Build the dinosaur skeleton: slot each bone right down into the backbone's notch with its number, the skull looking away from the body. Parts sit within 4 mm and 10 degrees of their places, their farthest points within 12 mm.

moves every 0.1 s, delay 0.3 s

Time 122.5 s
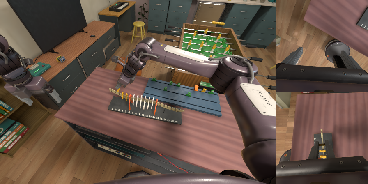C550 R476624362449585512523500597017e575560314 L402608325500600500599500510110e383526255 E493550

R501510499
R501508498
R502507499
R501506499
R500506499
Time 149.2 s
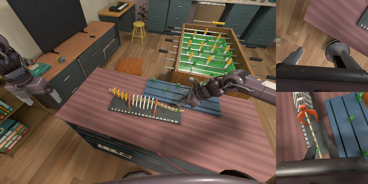C550 R564642348454585526549500587032e630560266 L402609326500600500599500510110e382527256 E493550

R495498516501518500500
R495499517501518500500
R495499516500518500500
R495499516500518500500
R495499516500518500500e488502521
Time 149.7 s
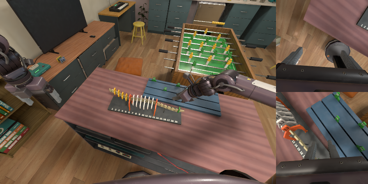C550 R561642358466585540576500565032e628562271 L402609326500600500599500510110e382527255 E493550

R495500516500518500500
R495499517501518500500
R495499516501518500500
R495499516500518500500
R495499516500518500500
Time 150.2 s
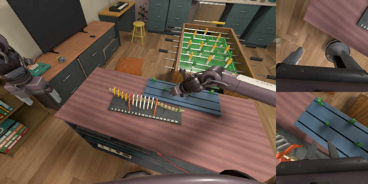C550 R558641367482585549594500535032e623563280 L402608326500600500599500510110e382526255 E493550

R495500516500518500500
R495503516500518499500
R495506516500518499500
R496510514500518500500
R497512512500517500500
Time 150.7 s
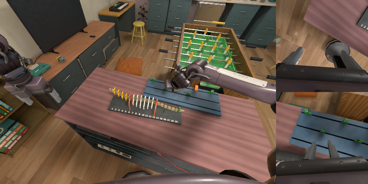C550 R555642377500585553600500501032e614566291 L402608326500600500599500510110e382526255 E493550

R498510508500514500500
R499506504501510500500
R500502500
hold
R501499499500500500500
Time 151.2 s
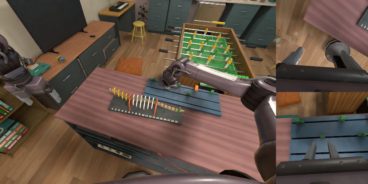C550 R554647384516585550596500471032e601571301 L402608325500600500599500510110e383526255 E493550

hold
R500500499
hold
hold
R502505503
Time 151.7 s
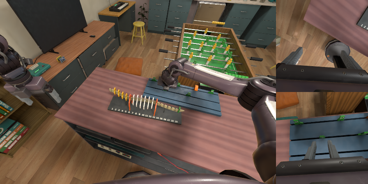C550 R553648384517585550595500468032e599572302 L402608326500600500599500510110e382526255 E493550

R504513507
R505520511
R506524513
R505521512
R504516509500500500468
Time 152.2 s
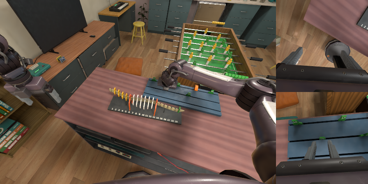C550 R554652387517585550595500468032e598573303 L402608326500600500599500510110e383526255 E493550

R502510505
R502504501
R501500500
R501500499
hold
